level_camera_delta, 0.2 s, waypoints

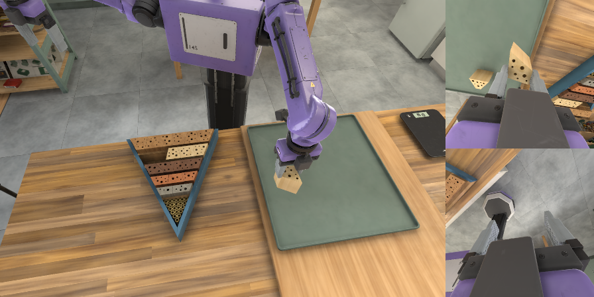R -523 436 673, 0 100 0, -96 0 30, 94. L 176 588 329, 1 100 1, -98 1 -20, 45. Base. Camera 787, 0 83 56, 100 0 0

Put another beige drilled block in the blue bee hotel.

R500500500 L432500485499534501490 B500500499
